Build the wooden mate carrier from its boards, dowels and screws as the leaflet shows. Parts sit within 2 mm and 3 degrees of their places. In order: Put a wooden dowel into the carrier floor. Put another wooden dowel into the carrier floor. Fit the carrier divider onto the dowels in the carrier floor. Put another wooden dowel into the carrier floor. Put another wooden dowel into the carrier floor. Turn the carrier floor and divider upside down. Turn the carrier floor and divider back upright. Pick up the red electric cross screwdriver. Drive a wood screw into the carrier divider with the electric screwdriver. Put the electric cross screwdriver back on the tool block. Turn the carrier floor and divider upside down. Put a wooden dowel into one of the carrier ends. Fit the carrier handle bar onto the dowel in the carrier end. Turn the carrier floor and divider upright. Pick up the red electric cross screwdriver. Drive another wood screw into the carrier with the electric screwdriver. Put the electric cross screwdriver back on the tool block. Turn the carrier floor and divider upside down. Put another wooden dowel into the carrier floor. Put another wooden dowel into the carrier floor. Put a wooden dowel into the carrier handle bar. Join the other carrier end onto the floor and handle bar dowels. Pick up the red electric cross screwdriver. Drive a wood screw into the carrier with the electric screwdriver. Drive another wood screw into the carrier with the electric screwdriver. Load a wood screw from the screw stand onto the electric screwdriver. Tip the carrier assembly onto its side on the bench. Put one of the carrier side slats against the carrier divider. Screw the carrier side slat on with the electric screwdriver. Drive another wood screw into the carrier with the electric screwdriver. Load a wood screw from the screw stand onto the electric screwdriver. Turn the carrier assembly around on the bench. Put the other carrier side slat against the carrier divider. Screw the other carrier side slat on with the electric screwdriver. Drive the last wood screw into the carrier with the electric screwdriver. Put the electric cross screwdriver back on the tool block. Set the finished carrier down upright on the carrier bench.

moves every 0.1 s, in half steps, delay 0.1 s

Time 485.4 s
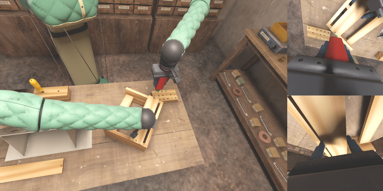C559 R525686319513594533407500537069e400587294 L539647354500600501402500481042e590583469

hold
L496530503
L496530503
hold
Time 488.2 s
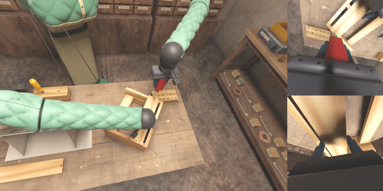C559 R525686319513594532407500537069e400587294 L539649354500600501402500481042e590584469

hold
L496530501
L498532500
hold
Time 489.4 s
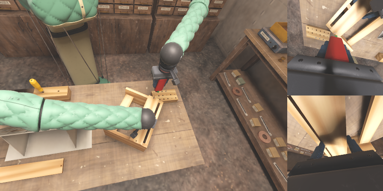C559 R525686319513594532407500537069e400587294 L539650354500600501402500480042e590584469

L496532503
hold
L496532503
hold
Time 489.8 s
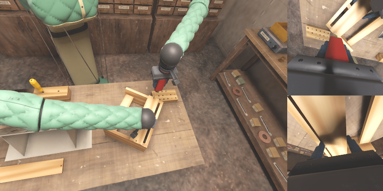C559 R525686319513594532407500537069e400587294 L539650354500600501402500480042e590584469

L498532500
L498532500
hold
L496532503
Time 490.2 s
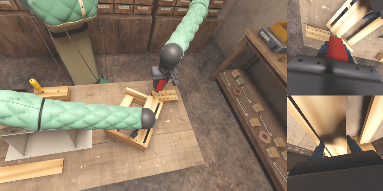C559 R525686319513594532407500537069e400587294 L539650354500600501402500480042e589584469

hold
hold
hold
R496506501e511502504
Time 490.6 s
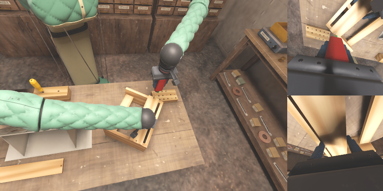C559 R525686319513594532407500537069e400587294 L539650354500600501402500480042e590584469

R496498501498500500521
R496496503
hold
hold
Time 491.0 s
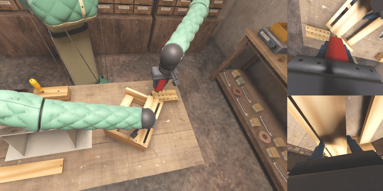C559 R525686319513594532407500537090e400586294 L539650354500600501402500480042e590584469

R496496501
hold
R498496498 L496528503
R495486495 L496502501
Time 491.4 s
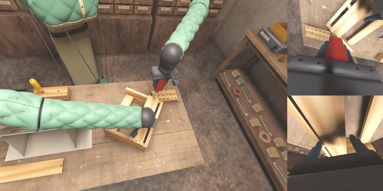C559 R525685320513594531407500537090e400585294 L539650354500600501402500480042e590584469

R492470489 L498472502
R487444484 L499450506
R482428485494494499460e493462491 L500442516
R473430494479480495460e495448491 L508460537
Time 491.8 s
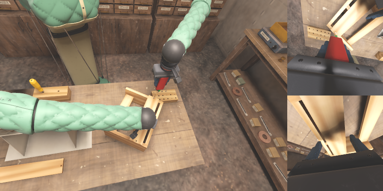C559 R523677316513594530407501536090e396580292 L540644355500600500402500482042e590581472

R468448503464468489460e499440492 L521488558
R466472513452456487460 L536520578
R468490519447450484478 L544542588
R467502523445444484500 L546558588e501510585
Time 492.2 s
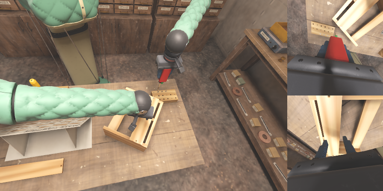C559 R517669318517599504402516506040e394565290 L546646370500600499402500482042e592580488

R467508523447444482500 L540564579e497512571
R467512525448444479500 L524564553e496514543
R468518527448442479500 L511560531
R472522528448444479500 L500544512
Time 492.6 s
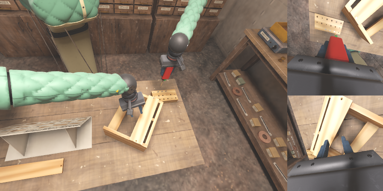C559 R511672323534591478412523459040e391560289 L553660382500600500402500482042e591582500

R476524532450444477500 L499532504
R481528533450444477500 L498514500
R485532533452446475500
R494538529454450475500
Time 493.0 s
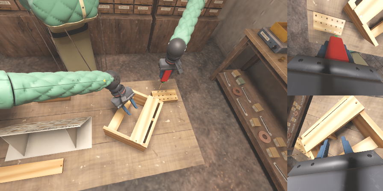C559 R507678330559574467439513422040e387568288 L553665382500600500402500482042e591584501

R501544522458454476500
R520544509471466482500
R532542497484480490500
R533534491491492495500
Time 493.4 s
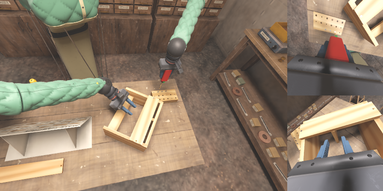C559 R511687332575559469462501408040e387581289 L553665382500600500402500482042e591584501

R523522491
R509508495500500498500
hold
hold
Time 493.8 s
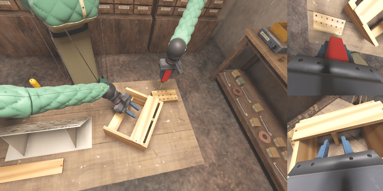C559 R514690331576557469462500407040e388584290 L553665382500600500402500482042e591584501

hold
R498498500
hold
hold
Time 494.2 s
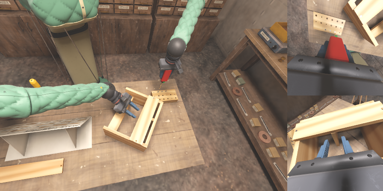C559 R514690331576557469462500407040e388584290 L553665382500600500402500482042e591584501

hold
hold
R515512494
R534526487
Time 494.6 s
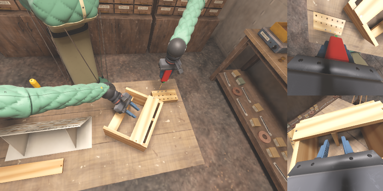C559 R515691330576557469462500407040e389584291 L553665382500600500402500482042e591584501

R546534483
R546532481
R546532481
R540530482e547520519
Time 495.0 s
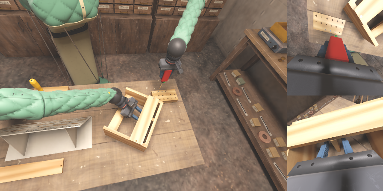C559 R526699326576557469462500407040e397590294 L553665382500600500402500482042e591584501

R523518491e537512515
Re522506509
R496498501
hold
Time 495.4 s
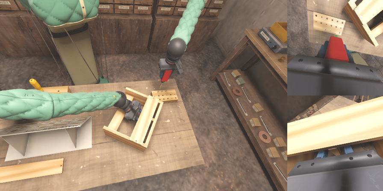C559 R529701325576557469462500407040e400590295 L553665382500600500402500482042e591584501

R498498500500500502460
hold
R498496502500500500500
hold
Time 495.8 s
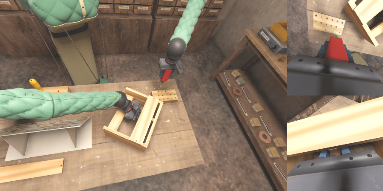C559 R529701325576558469462500407016e401590295 L553665382500600500402500482042e591584501

hold
hold
hold
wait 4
L496514503
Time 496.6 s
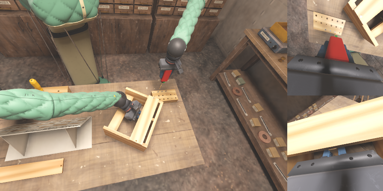C559 R529701325576558469462500407016e400590295 L553665382500600500402500482042e591584501

L496532503502500500500
L496538501
L496526501
L496512503
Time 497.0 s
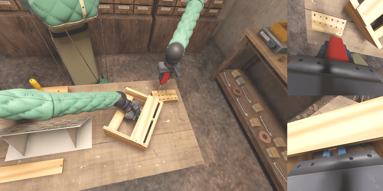C559 R529701325576558469463500407016e400590295 L553672382500600501402500482042e590587499

hold
hold
hold
L498498498
L497500496
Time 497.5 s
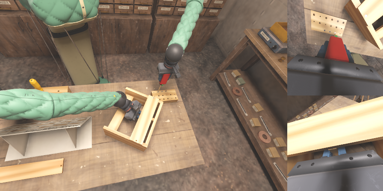C559 R529701325576558469463500407016e400590295 L553673382500600501402500482042e590587499

L496502499
L496502501
L496504503
L498504500
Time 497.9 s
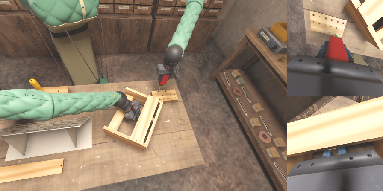C559 R529701325576558469463500407016e400590295 L553674382500600501402500482042e590588499

L498508500
L498510500
hold
hold
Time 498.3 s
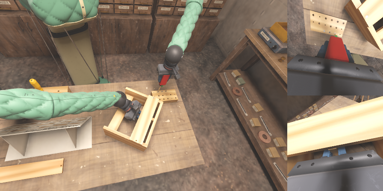C559 R529701325576558469463500407016e401590295 L553674382500600501402500482042e590588499

hold
hold
hold
hold
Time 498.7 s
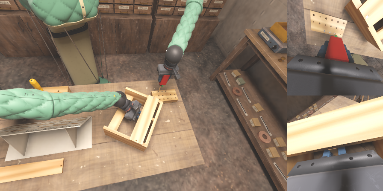C559 R529701325576558470463500407016e401590295 L553674382500600501402500482042e590588498

hold
L496486503
L496462501
L496424499e506474497
